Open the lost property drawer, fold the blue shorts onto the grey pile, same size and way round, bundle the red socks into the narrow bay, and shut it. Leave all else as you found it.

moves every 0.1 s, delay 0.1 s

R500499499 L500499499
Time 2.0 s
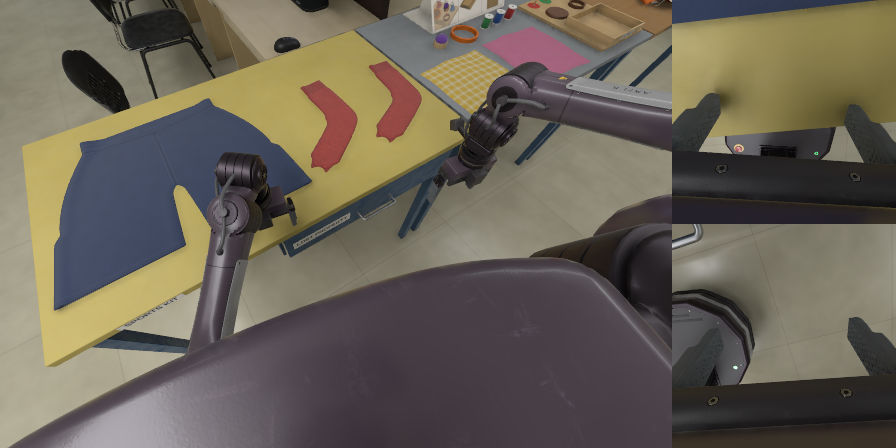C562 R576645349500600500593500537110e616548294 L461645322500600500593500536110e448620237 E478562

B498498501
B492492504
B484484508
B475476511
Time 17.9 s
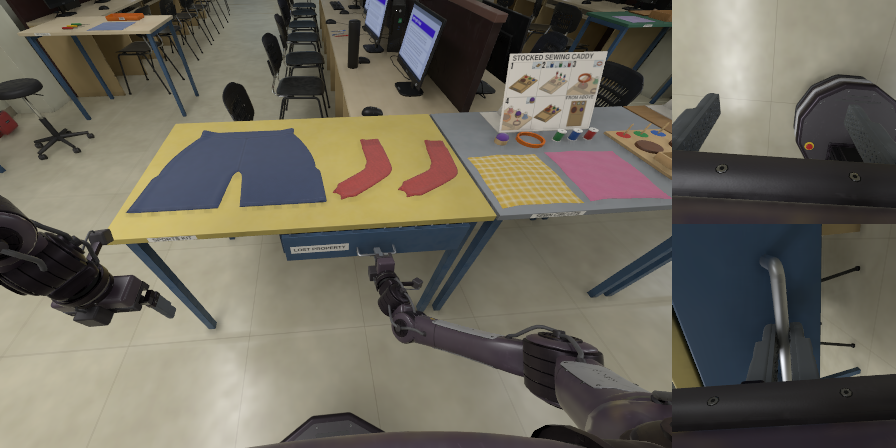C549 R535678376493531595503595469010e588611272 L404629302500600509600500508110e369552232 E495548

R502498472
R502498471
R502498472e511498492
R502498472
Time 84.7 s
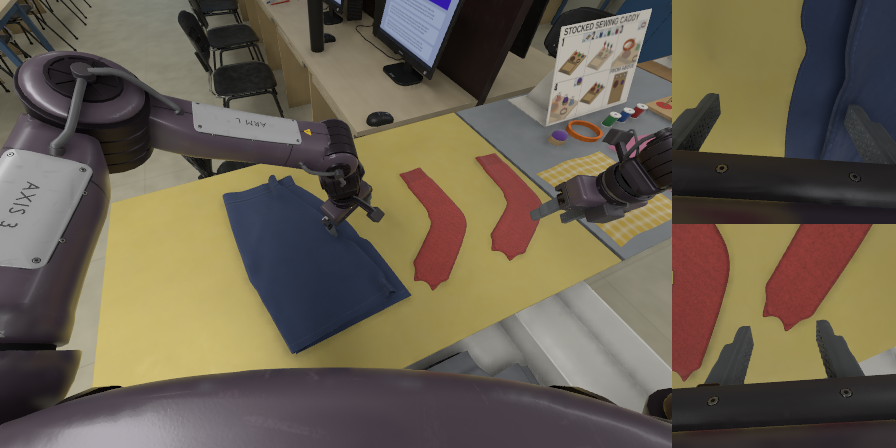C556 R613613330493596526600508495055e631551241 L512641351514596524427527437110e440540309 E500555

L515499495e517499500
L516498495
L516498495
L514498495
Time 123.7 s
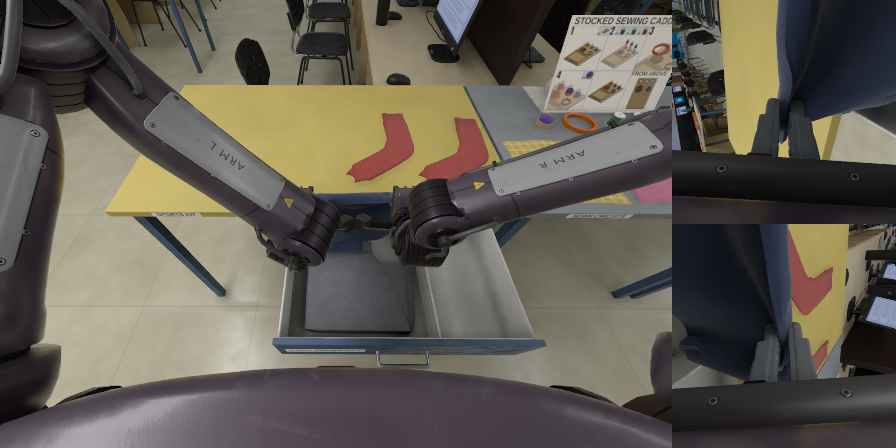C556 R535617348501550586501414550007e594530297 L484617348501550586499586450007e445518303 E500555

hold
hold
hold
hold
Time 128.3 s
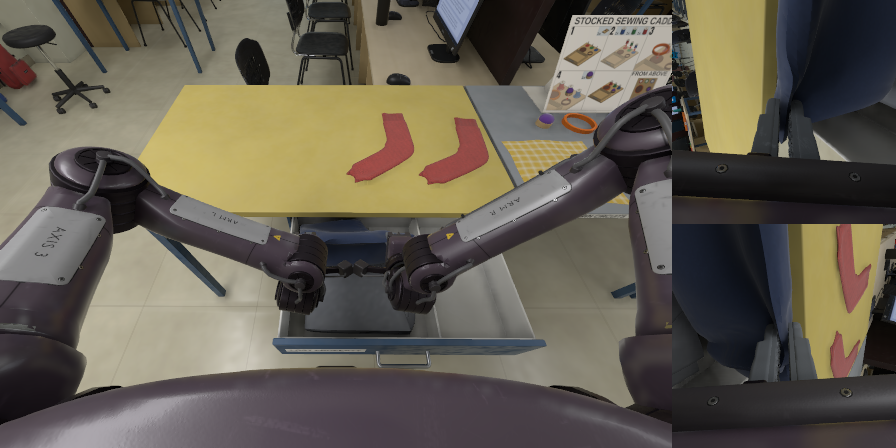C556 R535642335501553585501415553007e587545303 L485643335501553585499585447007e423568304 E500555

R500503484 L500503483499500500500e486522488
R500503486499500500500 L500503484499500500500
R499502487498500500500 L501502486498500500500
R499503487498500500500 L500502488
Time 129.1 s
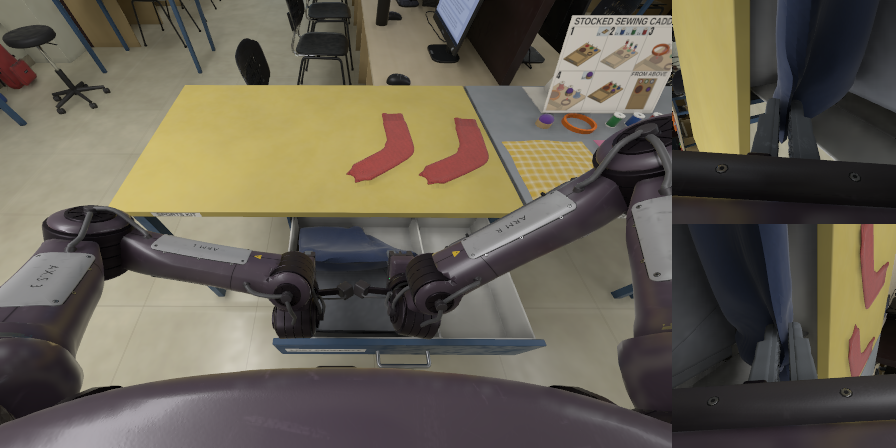C556 R535645326501557582501418557007e590551302 L485646325501556583499583444007e414581296 E500555

hold
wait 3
L501498498
hold
hold
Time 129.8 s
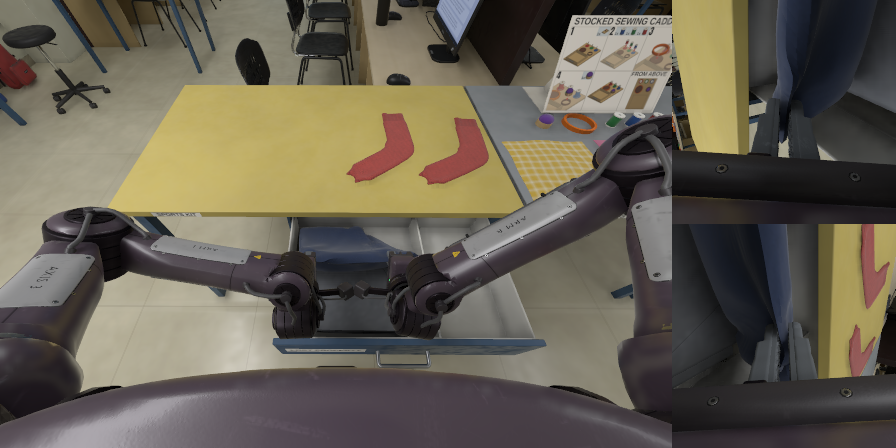C556 R535645325501557582501418557007e590551302 L485646325501557582499582443007e414582296 E500555

hold
hold
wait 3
R500501494498500499500 L500501494499500499500
R500503490496500499500 L500503490497500500500
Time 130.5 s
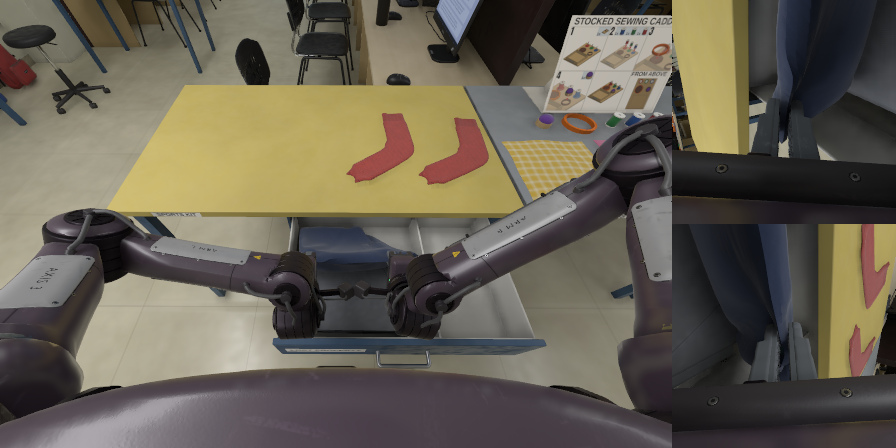C556 R535646325501558582500418558007e592552301 L485646324501557582500582443007e414582295 E500555

R500504489496500500500 L500504488496500500500e493505493
R499504488496500500500 L500504488496500500500e493503493
R499504487495500500500 L500504488495500500500e493506492
R500505487495500500500 L500504487495500500500e494509489
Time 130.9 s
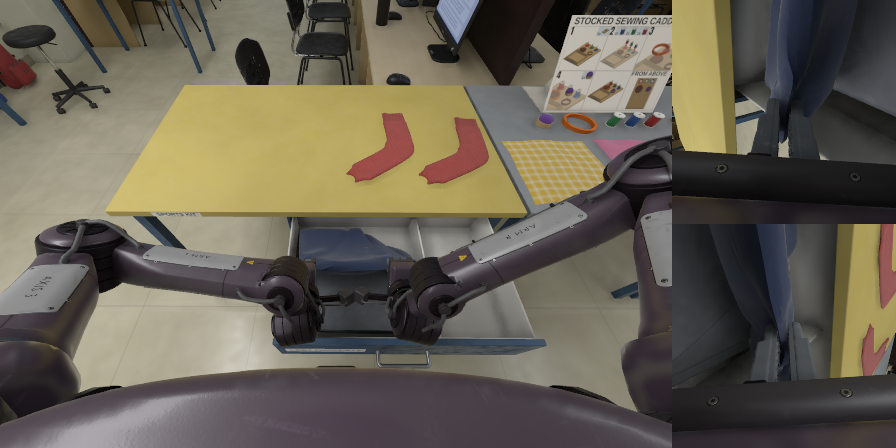C556 R535648320501564577500423564007e596556298 L485648320501563577499577437007e410586291 E500555

R499506486495500500500 L500504485495500500500e494511488
R500506486494500500500 L499505485494500500500e494512487
R500505486494500500500 L499505486494500500500e494512487
R500505486494500500500 L500506486494500500500e495513486
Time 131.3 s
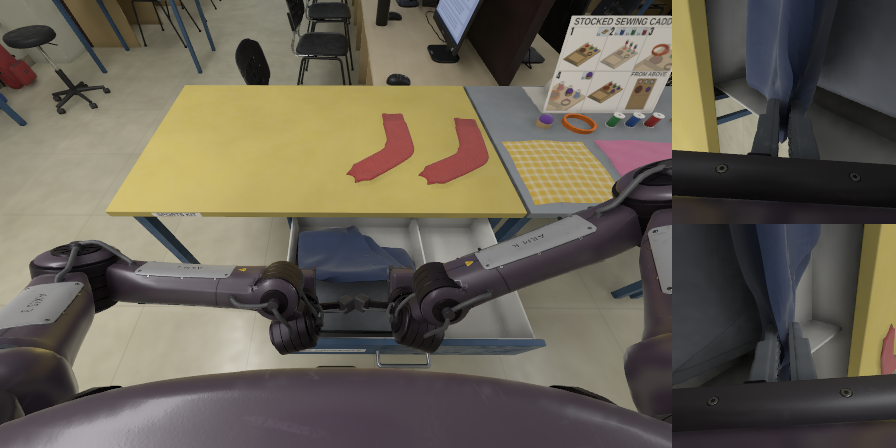C556 R535651314501570571500429570007e601561294 L485651314501570572499572430007e407592285 E500555

R499506486494500500500 L500506486494500500500e495513484
R499506486494500500500 L500505486494500500500e495513484
R500505487494500501500 L500505487494500500500e496513483
R500505487494500500500 L499506488494500500500e496513482
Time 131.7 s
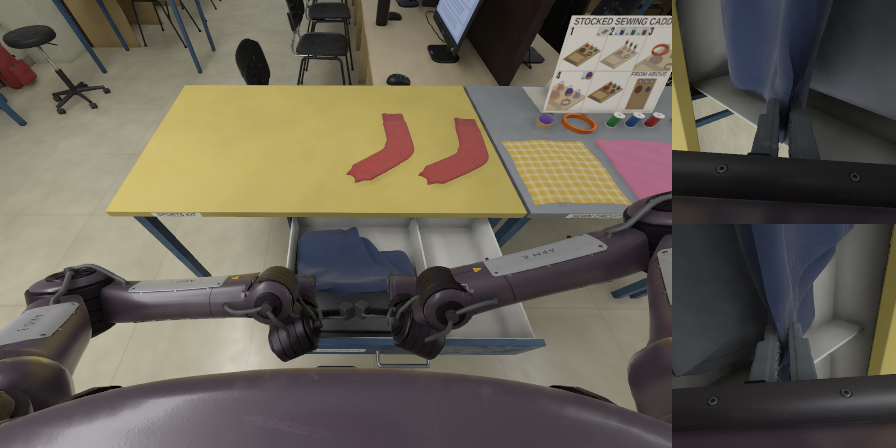C556 R534654308501577564500436577007e606567289 L485654308501576565499565424007e405598278 E500555

R499505488494500500500 L499506488494500500500e497513482
R501506489494500500500 L500505488494500500500e498512481
R500505490495500500500e506516485 L500505489494500499500e499512482
R500505490495500500500e506519483 L500505490495500499500e501510483
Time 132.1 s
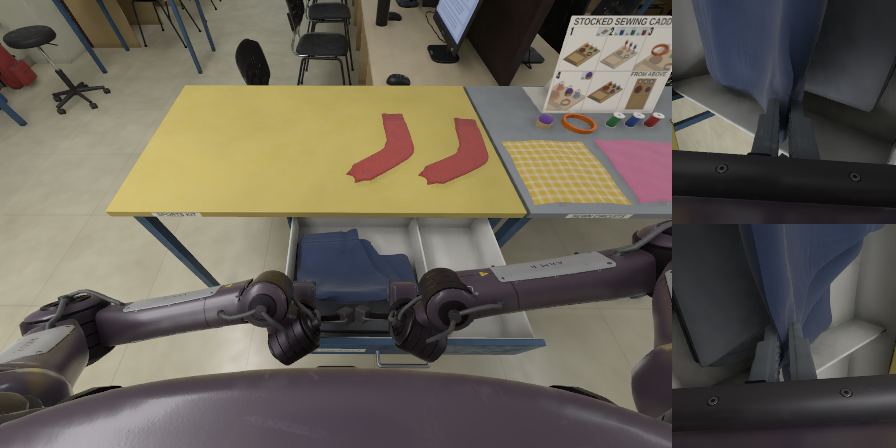C556 R534656304501582557500443582007e610575282 L485656304501582558499558418007e404603269 E500555

R500504491496500500500e504515486 L500504492495500500500e501511482
R500503492497500500500e502511491 L500503492496500500500e501509484
R500502495498500500500e501506495 L499502495e502504491
R500500498e500502498 Le501500497
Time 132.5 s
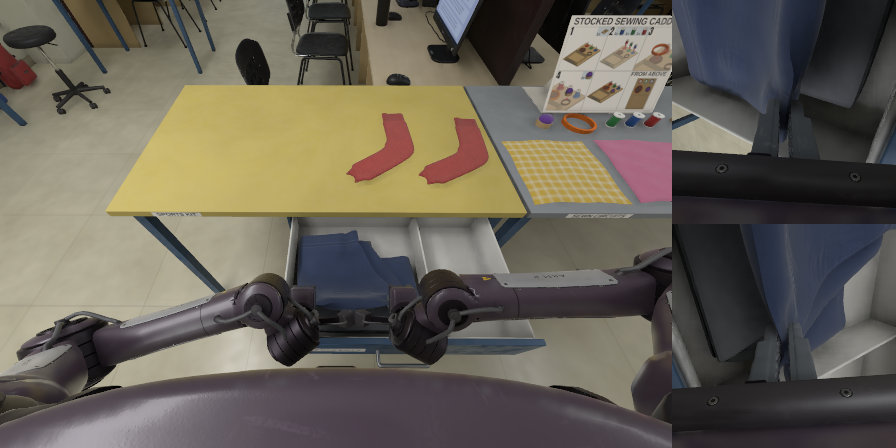C556 R534658301501585553500447585007e611580277 L485658301501585553499553415007e404607264 E500555

Re499499499
L500500499499500500500
hold
hold
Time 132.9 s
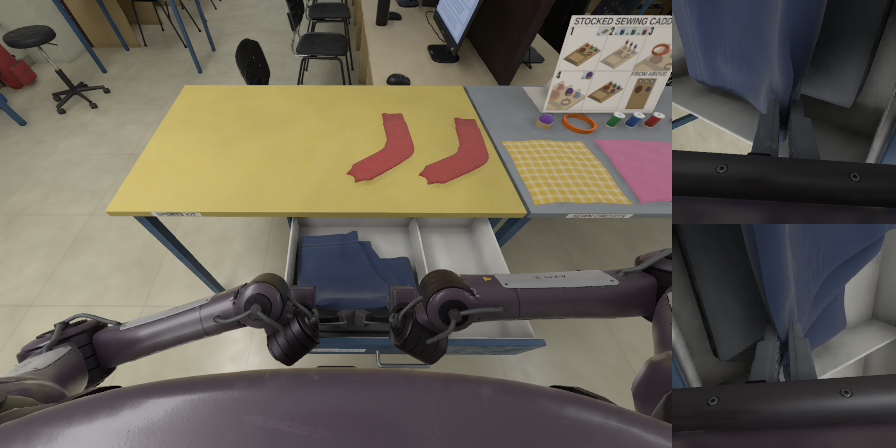C556 R534658301501585553500447585007e611579277 L485658301501585553499553415007e404608262 E500555

hold
hold
R500502498497501500500 L500502498498500500500
R501504497495501500500 L500505496496500501500
R502506495494500500500 L501506495494500501500
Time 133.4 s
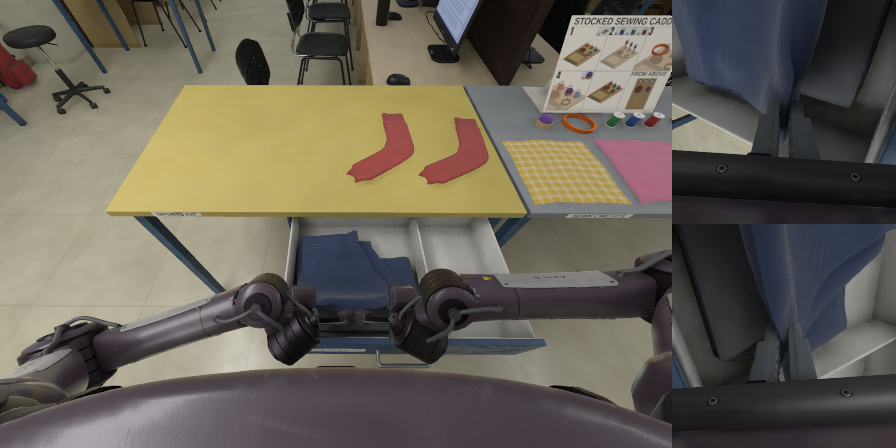C556 R534659301501586550501450586007e611582275 L485658301501586551499551414007e405610259 E500555

R502506495494500500500 L501506496493500500500
R501507496493500500500 L501507496493500500500e509512476
R501508496493500500500 L501507496493500500500e511512475
R502508496492500500500 L501508496493500500500e518514470
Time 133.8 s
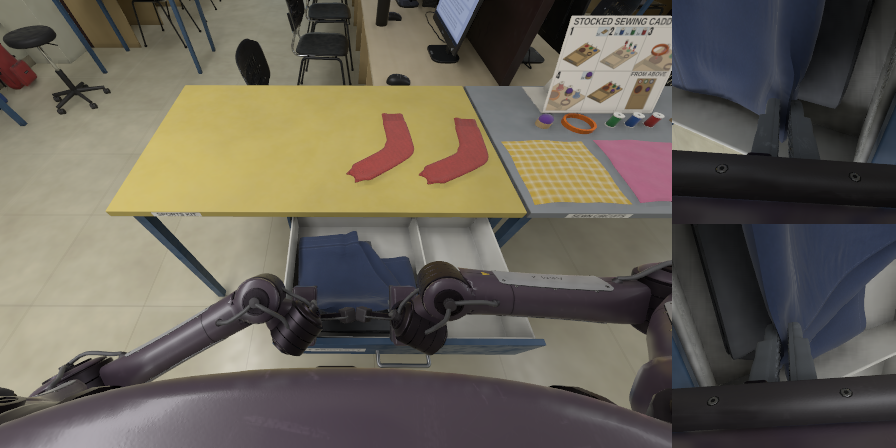C556 R535662299501591542501458591007e611584275 L485662299501591542499542409007e410616247 E500555

R502508495492500500500 L501508495493500501500e523515468
R501508496492501500500 L501508496492500501500
R501508496492500500500 L501509496492500500500
R501508496492500500500 L500509496492500500500
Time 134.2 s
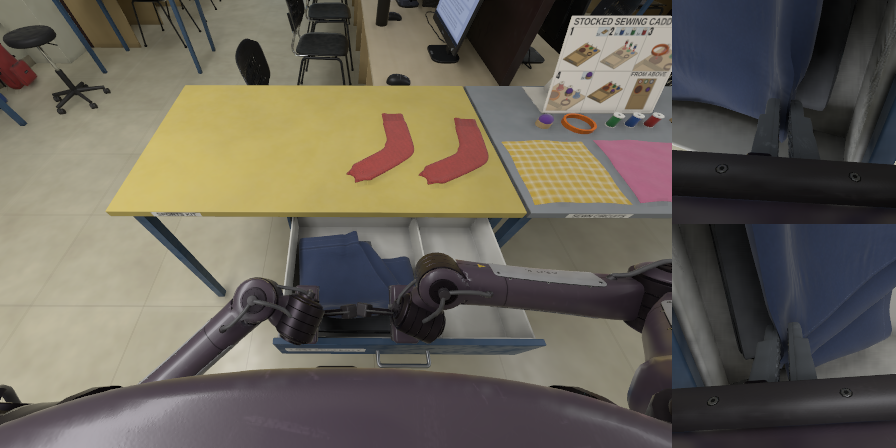C556 R536666298501595530502470595007e610584276 L486666298500595530499530405007e422622233 E500555

R501508497492500500500 L500508496492499500500
R501508497492500500500 L500508496492499500500
R501507497492500500500 L500508497493500501500e526502487
R501507497492500500500 L501508497493500501500e522501491
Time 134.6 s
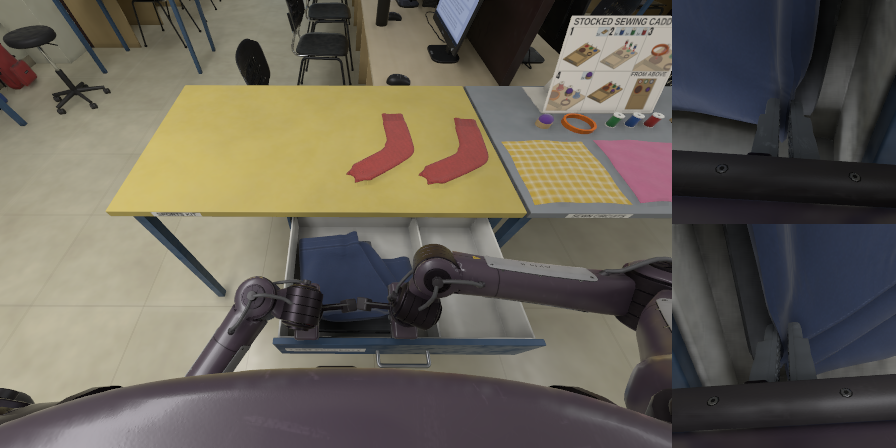C556 R536670297500598518501482598007e608585277 L486669297500598519499519402007e435624224 E500555

R500506497493500500500 L500507497493500500500
R500506497494500500500 L500506498494500500500
R501505497495500500500 L500506498495500500500
R500503498 L500504499497500500500
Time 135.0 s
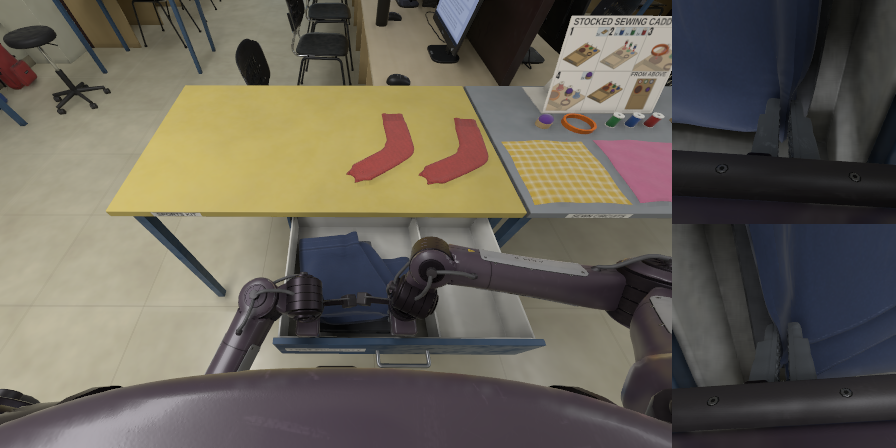C556 R536672296500600509501491600007e607585278 L486673296500600509499509400007e445624222 E500555

R500502499498500499500
hold
hold
R500501498500500500513 L499500499500500500513
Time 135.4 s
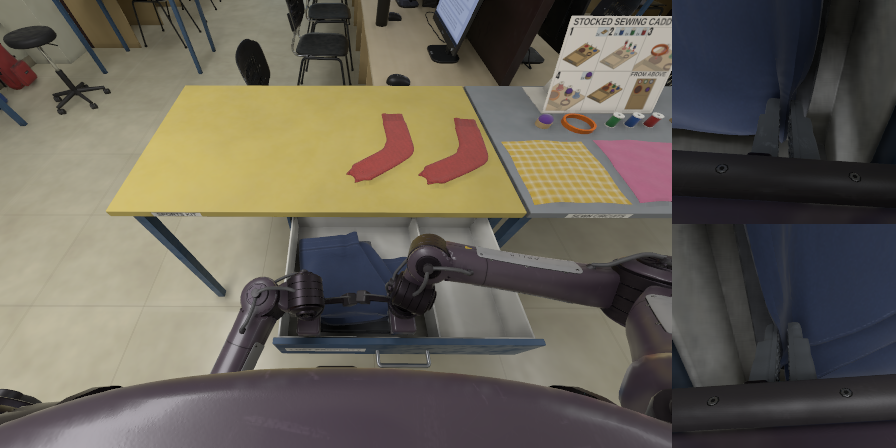C556 R536673296500600507501493600007e607586278 L487673296500600508499508400007e446624222 E500555

hold
hold
hold
hold
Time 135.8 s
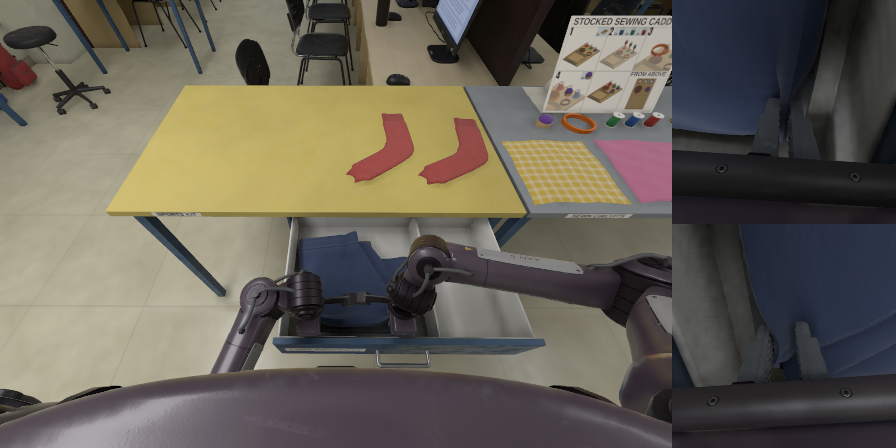C556 R536673296500600506501494600020e607586278 L486673296500600508499508400009e445624221 E500555

L499500500
R500499500500500500513 L500500500500500500513
hold
hold
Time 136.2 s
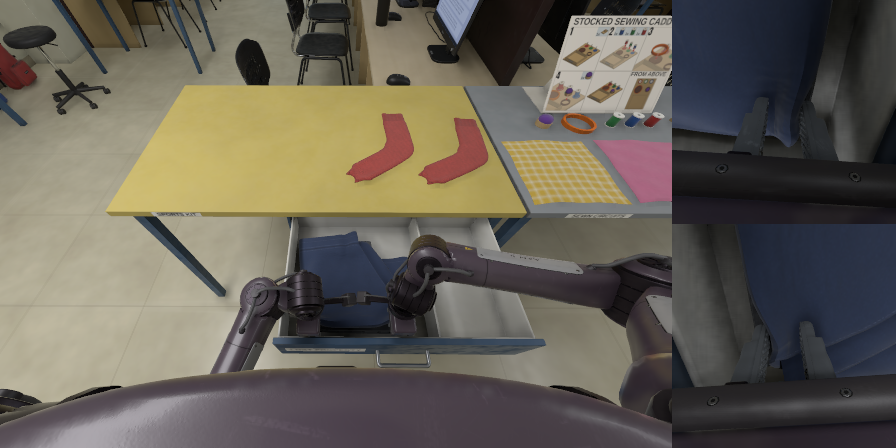C556 R537673296500600506501494600033e607586278 L486673296500600507499507400033e445624222 E500555

hold
L499499499
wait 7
L499500500
hold
L499500500
hold
hold
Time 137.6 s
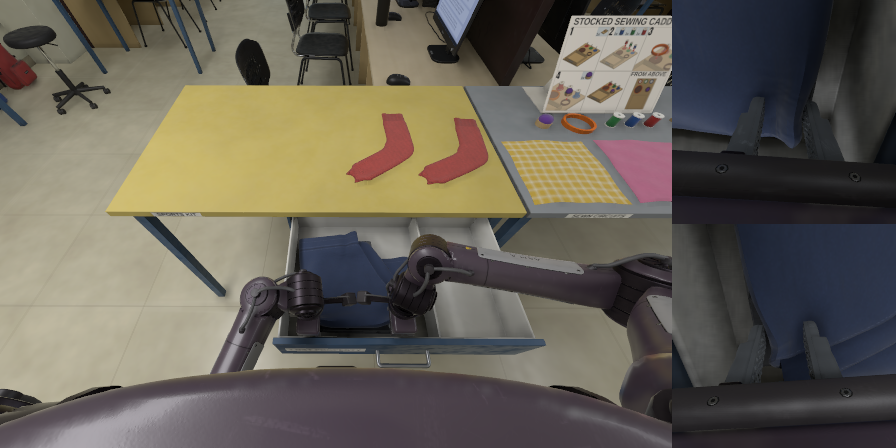C556 R537673296500600506501494600033e607586278 L486673296500600507499507400033e445624222 E500555

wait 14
R499496498 L499497498
R499499499 L499500499
R500502500 L500501500
hold
hold
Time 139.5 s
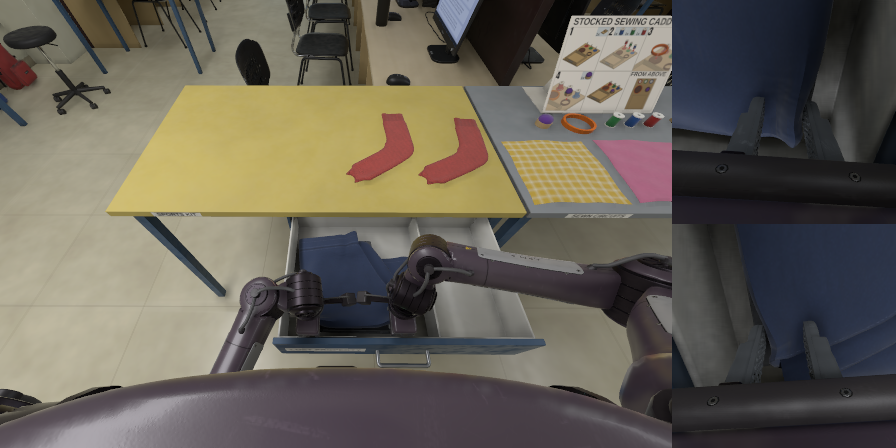C556 R537673296500600506501494600033e607586278 L486673296500600507499507400033e446624222 E500555

hold
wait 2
Le496500500
Le489500499
Le485499498
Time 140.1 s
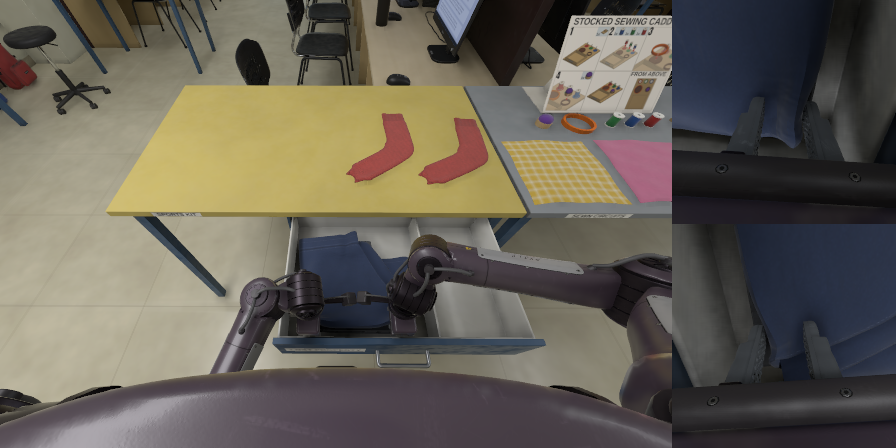C556 R537673296500600506501494600033e607586278 L486673296500600507499507400033e443624221 E500555

Le485499498
Le486499499
Le487499499
Le488499500
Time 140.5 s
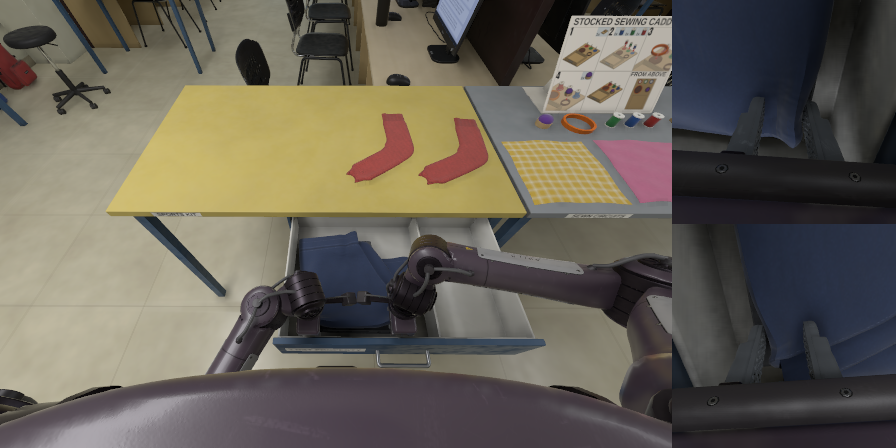C556 R537673296500600506501494600033e607586278 L486673296500600507499507400033e437623220 E500555

Le489499500
Le489499501
hold
Le492499503
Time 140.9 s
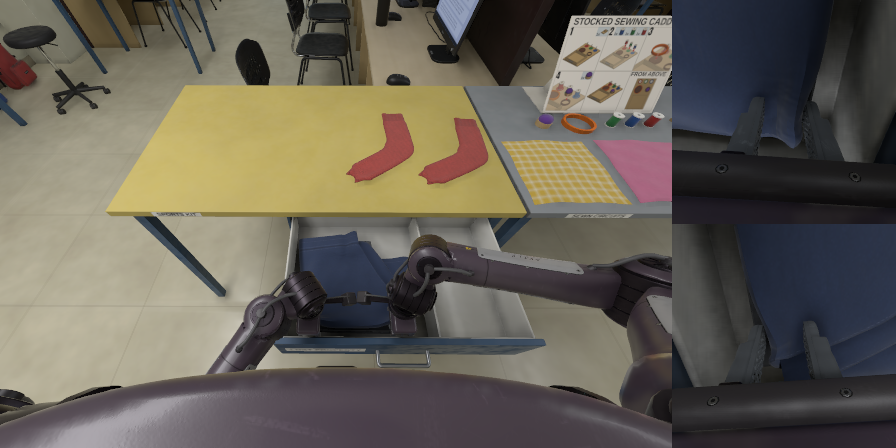C556 R537673296500600506501494600033e607586278 L486673296500600507499507400033e433623220 E500555

hold
hold
hold
R500496498 L499497498
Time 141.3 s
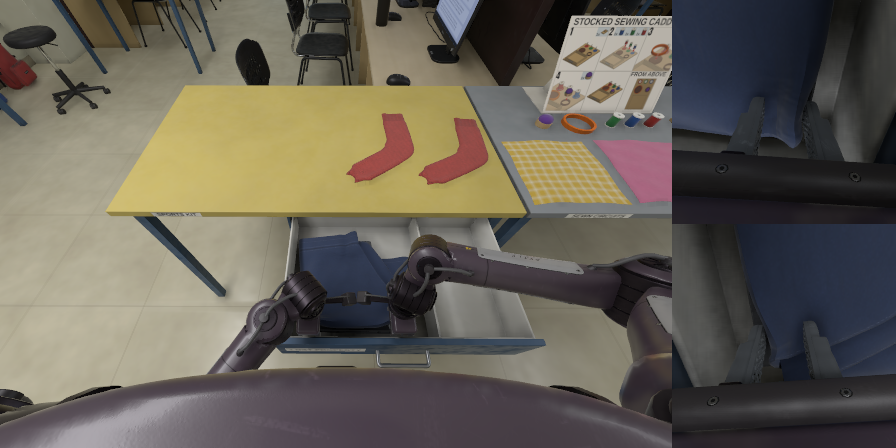C556 R537673296500600506501494600033e607586278 L486673296500600507499507400033e431623221 E500555

R500493496 L499494496
R499491496 L499492495
R499490496e500493506 L500490496
R499488497e500487510 L500488497
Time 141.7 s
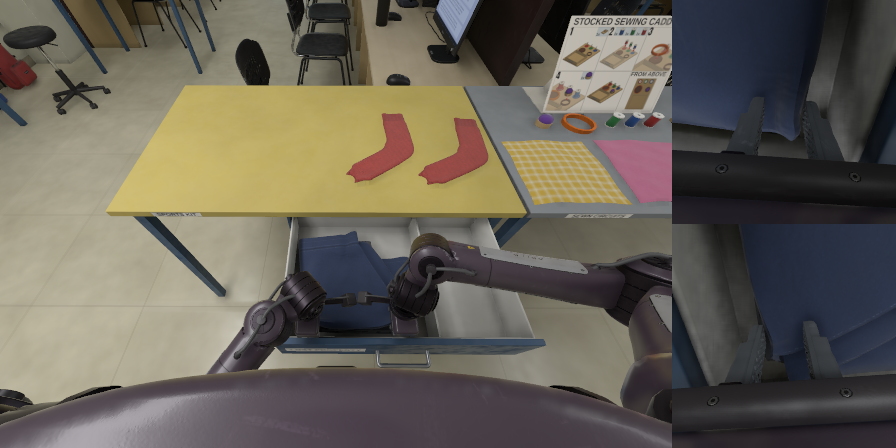C556 R536670294500600506501494600033e607584279 L486670295500600507499507400033e431622220 E500555

R500485498e500485511 L500485498
R500483498e500483511 L500483498
R500482499e499482511 L500482498
R500482499e498481511 L500482498
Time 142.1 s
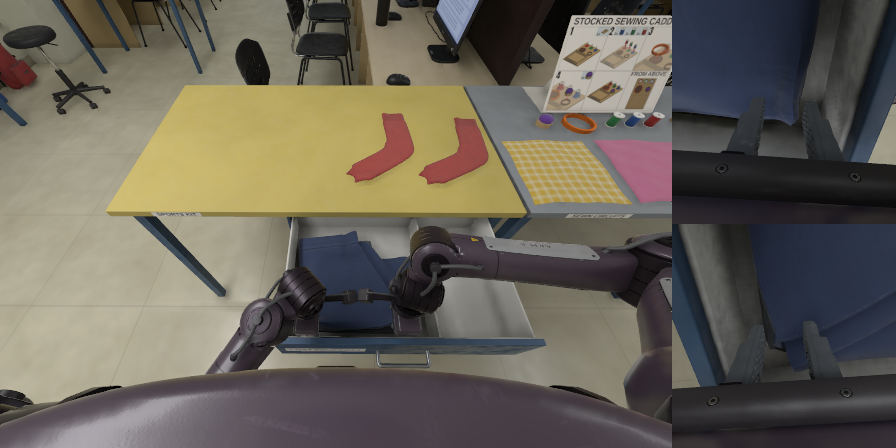C556 R537663294500600507501493600033e607577283 L486663294500600507499507400033e432622219 E500555

R499483498e499484509 L499483499
R499489499e499490506 L499490499
hold
hold
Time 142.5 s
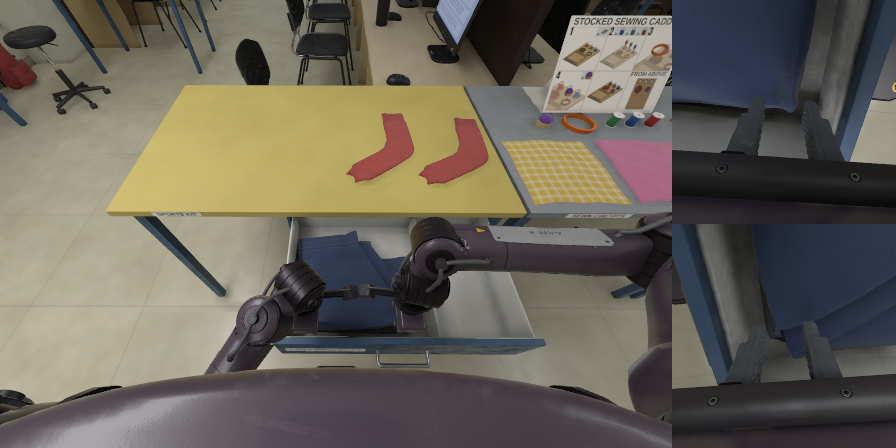C556 R537658294500600506501494600033e607572286 L486658294500600507499507400033e434623219 E500555

L500499500
R500499499500500500512 L500499500
R500497499501502500500 L499495503502500500500
R499495500501505500500e500494503 L498490506503499500503
R499494500501506501500e501490503 L498486509504499499500
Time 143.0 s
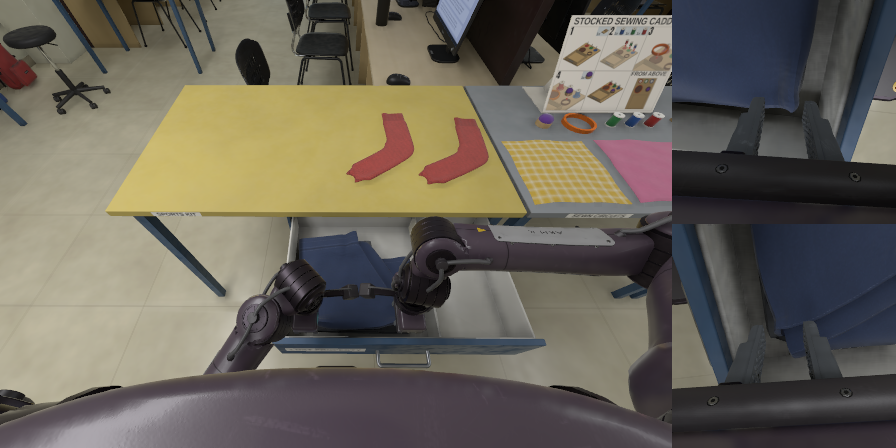C556 R537657294500600507504493600042e607571287 L486657295500600509499509400033e433623220 E500555

R500494500501506501500e501491502 L498484511505499499505
R500494500501507501500e501492502 L498482512506499500500
R500493500501507501500e499490503 L498481513506498500500
R501493500501507500500e501491503 L497480514506498500500
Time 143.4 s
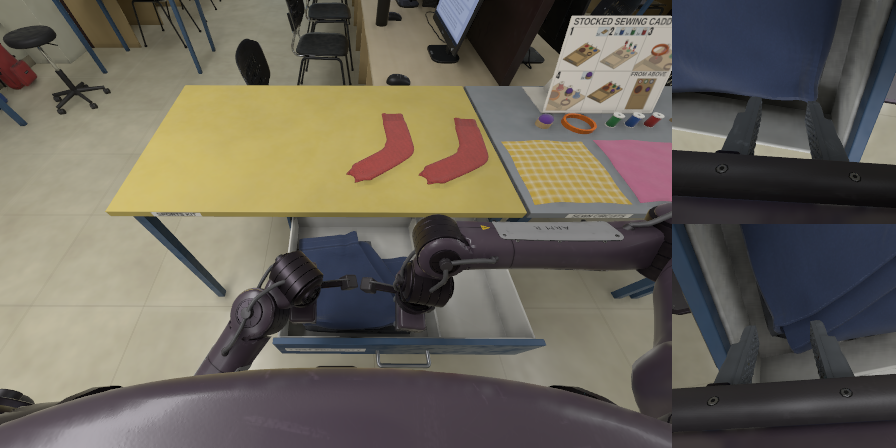C556 R537655294499600508514492599045e608566288 L485650300500599517501517401038e433623224 E500555

R501492501502507500500e501493502 L497479514506499499504
R501492501502507501500e503490501 L498480514507499499500
R502492501501508501500e503491500 L498481513507498500500
R503492502501508501500e501489500 L497481512506498500500
